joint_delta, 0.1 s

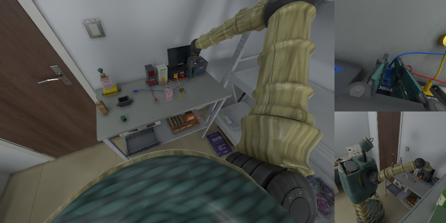R joints 126 37 16 80 -44 -55 6, 836 -499 53, 0 1 -100, -3 100 1, 16. Torso joints 622. Base. Head -20 52. Camera 122 -26 614, 58 -21 -79, -34 -94 0

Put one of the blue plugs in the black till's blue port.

R489501514486495492500493 E500500
